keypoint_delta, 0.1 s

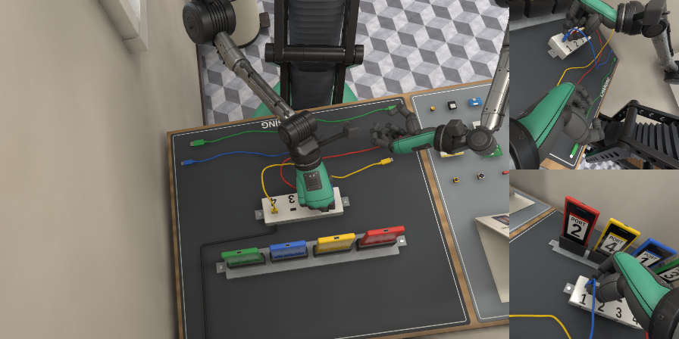R 83 953 275, 25 97 1, 8 -1 -100, 0, tips 15 36 124, 16 54 126, 6 45 63, -10 43 56, -22 42 51. L 211 911 467, -50 19 84, 71 -47 53, 16, tips 17 -25 106, 17 -68 108, 6 -43 74, -10 -40 66, -21 -39 59. Base. Camera 1021, -9 93 35, 100 10 0

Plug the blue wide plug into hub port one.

R499504501t501512496i502488496m500500500r500500500l500500500 L500500500497502497503498502t500500500i500501500m500500500r500500500l500500500
